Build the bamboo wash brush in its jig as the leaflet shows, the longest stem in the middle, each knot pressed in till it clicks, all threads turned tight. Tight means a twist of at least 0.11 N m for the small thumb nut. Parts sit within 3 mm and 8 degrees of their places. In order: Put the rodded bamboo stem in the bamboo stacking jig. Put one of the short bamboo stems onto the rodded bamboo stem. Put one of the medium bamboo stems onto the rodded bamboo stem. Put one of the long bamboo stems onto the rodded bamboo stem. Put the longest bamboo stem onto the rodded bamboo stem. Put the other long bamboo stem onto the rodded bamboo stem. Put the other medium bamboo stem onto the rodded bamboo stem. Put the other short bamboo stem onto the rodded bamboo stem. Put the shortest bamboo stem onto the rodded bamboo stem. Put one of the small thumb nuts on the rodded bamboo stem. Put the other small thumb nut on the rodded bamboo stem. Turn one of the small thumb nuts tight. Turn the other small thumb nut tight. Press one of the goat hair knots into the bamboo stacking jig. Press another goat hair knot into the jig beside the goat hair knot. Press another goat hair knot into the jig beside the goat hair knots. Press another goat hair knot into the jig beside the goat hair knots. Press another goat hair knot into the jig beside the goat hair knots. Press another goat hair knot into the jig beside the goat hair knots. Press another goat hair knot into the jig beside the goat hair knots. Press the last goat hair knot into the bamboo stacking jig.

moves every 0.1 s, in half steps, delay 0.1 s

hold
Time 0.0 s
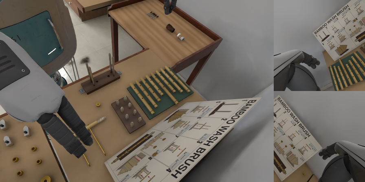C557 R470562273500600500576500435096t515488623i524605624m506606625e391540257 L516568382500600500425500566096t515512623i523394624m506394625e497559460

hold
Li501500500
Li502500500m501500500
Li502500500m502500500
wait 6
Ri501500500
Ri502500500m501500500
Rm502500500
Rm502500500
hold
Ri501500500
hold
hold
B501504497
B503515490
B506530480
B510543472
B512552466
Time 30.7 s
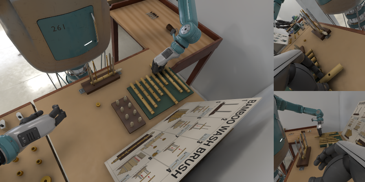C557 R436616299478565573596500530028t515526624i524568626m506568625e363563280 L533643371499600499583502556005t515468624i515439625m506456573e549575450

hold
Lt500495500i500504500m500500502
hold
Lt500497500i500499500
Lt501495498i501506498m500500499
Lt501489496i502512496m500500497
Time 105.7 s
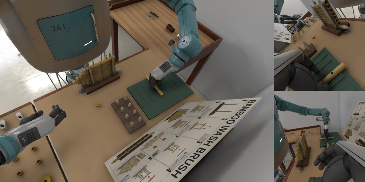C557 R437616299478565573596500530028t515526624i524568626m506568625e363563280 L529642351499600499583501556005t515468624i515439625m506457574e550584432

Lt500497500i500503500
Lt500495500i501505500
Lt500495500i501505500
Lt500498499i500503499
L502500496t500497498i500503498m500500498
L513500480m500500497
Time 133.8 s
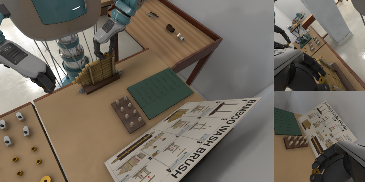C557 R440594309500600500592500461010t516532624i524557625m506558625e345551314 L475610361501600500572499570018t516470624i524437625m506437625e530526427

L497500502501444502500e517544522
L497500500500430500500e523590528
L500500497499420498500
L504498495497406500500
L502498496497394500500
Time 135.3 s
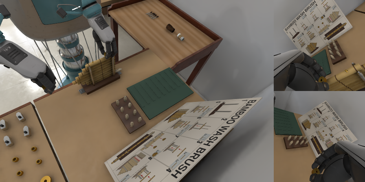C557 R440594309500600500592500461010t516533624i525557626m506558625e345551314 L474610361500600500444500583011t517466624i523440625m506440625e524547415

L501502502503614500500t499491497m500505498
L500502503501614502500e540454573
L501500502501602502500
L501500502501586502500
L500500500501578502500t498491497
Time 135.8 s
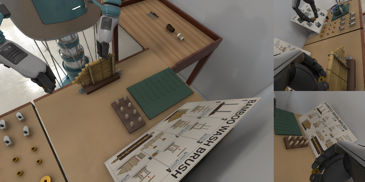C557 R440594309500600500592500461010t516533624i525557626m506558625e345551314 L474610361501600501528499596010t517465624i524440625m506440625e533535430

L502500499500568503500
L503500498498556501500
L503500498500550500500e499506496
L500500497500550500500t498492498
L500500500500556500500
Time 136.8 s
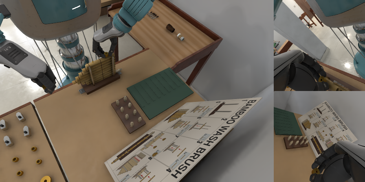C557 R440594309500600500592500461010t516533624i525557626m506558625e345551314 L475610361500600499600500496010t516465624i524440625m506440625e526544417

L499500498500614497500e430504417
L499500498500614497500
L499500498500614497500e424494432
L499500498500614497500
L500498500500612497500e439484456
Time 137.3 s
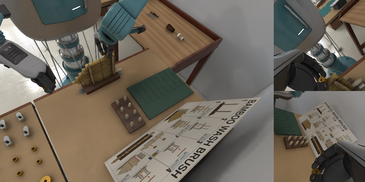C557 R440594309500600500592500461010t516533624i525557626m506558625e345551314 L474610361499600500547500412010t516466624i524440625m506440625e508545398

L500498500499576496500
L502498499499532496500
hold
Lt498494498i499502499m500503499
L500500500
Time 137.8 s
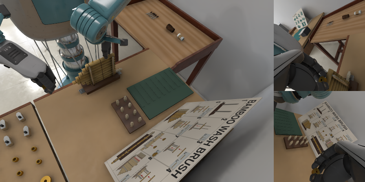C557 R440594309500600500592500461010t516533624i525557626m506558625e345551314 L474610361500600500504500400010t516466624i524440625m506440625e503543394

L500500500
hold
Lt499496499i500501500m500502499
Lt500499500m500501500
Lt500501500i500499500m500499500
Lt500502500i500499500m500498500
Lt500502500i500498500m500498500
Ri498494498 Li500498500m500498500
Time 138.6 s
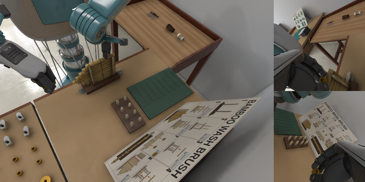C557 R440594309500600500592500461010t516533624i525557626m506558625e345551314 L474610360500600500504500400015t515468624i524438625m506438626e503543394

Lt500501500m500498500
Lt500501500
L500500500500484500500
L500500500498440501500
L501500502498404501500t500501500e551510534
L502500503500390500500
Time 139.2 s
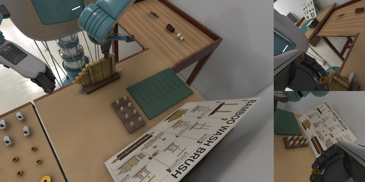C557 R440594309500600500592500461010t516533624i524557626m506558625e345551314 L474610361500600499542499409018t515469624i524437625m506436626e508545398

L501500502500386500500e570502560
L500500500500386503500
L500500500498386501500e572494579
L501500502498386501500
L501498502498388501500e556476581
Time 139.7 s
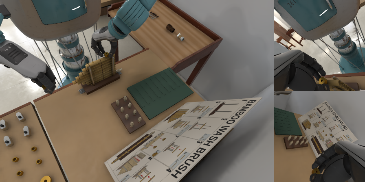C557 R440594309500600500592500461010t516533624i524557626m506558625e345551314 L475610361502600500600498491018t515470624i524437625m506436626e526544417

L500500503498396501500e540462567
L498500501498406501500e522438543
L498500501497424502500
L500498500497442502500e496432508
L498498501500450503500e489438496
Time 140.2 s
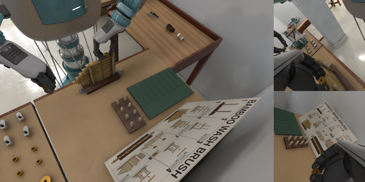C557 R440594309500600500592500461010t516533624i524557626m506558625e345551314 L475610361501600499577500564018t515470624i524437625m506436626e531529427

Re500498500 L498500501501452502500e493466498
L497502502501452502500e512520516
L497498502500440500500e523572528
L501502502500424500500e521600524
L504498495497412500500
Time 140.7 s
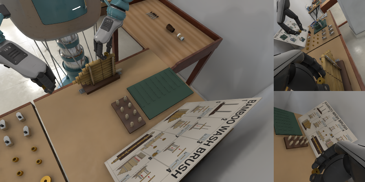C557 R440594309500600500592500461010t516533624i524557626m506558625e345551314 L474610362500600501534499594018t515470624i524437625m506436626e533537430

L502500496497400500500
L498498497497390500500e465548436
L498498497499386498500e449534416
L499500498499386498500t500496500i500504500m500505499e436526408
L499502498500386497500t500495500m500506499e427522410
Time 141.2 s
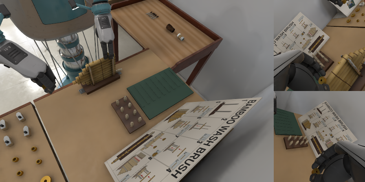C557 R440594309500600500592500461010t516533624i524557626m506558625e345551314 L474609361499600499440500580017t515469624i524438625m506437625e524549415

L498502501500404497500t500495500i500505500m500505500
L498500501502448499500t500498500i499500500m500501500
L500500500502500499500t501495498i500501499m500502498e496492495
L501502502502558499500t502491497i499502499m500504498e533466528
L501502502502598499500
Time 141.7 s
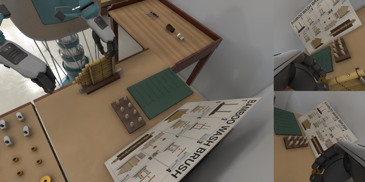C557 R440594309500600500592500461010t516533624i524557626m506558625e345551314 L474610361500600500422500562011t516466624i524440625m507440625e519550409

L501500502502612499500t500492498i499504499m500504498
L501500502500614500500e558458584
L500500503501614502500
L500500503501610502500t499492497
L501500502501594502500e518448537
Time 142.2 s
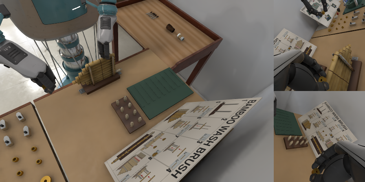C557 R440594309500600500592500461010t516533624i524557626m506558625e345551314 L474610361501600500512500599010t516466624i523441625m507440625e532539428

L502500499501580502500
L502500499501572502500
L502500499498562501500
L503500498498550501500
L502500496500546500500e503528498
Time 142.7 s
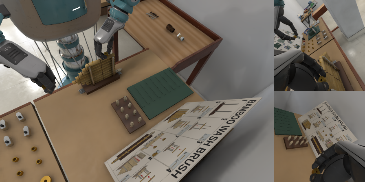C557 R440594309500600500592500461010t516533624i524557626m506558625e345551314 L475610361500600500568500573010t516466624i523440625m507440625e530526427

L502500499500548500500t498495499i500502499m500503499
L501500502500560500500
L500500500502578499500t498493498i500503499
L499500498500592500500t499492498m499504499e478550457
L499500498500604500500
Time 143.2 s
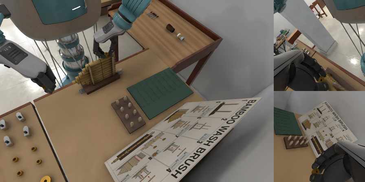C557 R440594309500600500592500461010t516533624i524557626m506558625e345551314 L475610361500600500598500520010t515466624i524441625m506440625e530541423

L497500500500610500500t500491497i499504499m500505498e448522424
L497500500500614500500
L498500497500614497500e429504418
L500500497500614497500
L500500497500614497500e426492438
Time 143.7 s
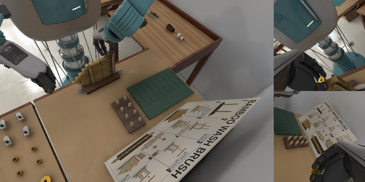C557 R440594309500600500592500461010t516533624i524557626m506558625e345551314 L474610361499600500567501426010t516466624i524441625m507440625e514545403

L499500498499614496500
L499500498499604496500
L500500500500562497500e469488478
L502498499500522497500
hold
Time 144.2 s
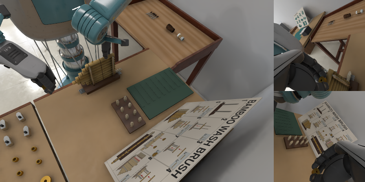C557 R440594309500600500592500461010t516533624i524557626m506558625e345551314 L474610361499600501504501400010t516466624i524441625m507440625e503543394

Lt498494498i500502499m500503499
hold
L500500500499500498500
Lt500497499i499501500m500502499
Lt501500500i499500500m500500499
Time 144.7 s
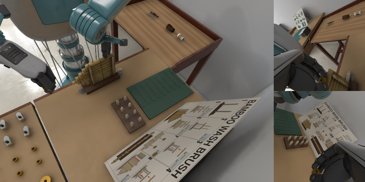C557 R440594309500600500592500461010t516533624i524557626m506558625e345551314 L474610361500600500504500400012t515467624i524441625m507439625e503543394

Lt501501500i500499500m500499500
Lt500502500i500498500m500498500
hold
hold
L500500500498472501500
L501500502498426501500
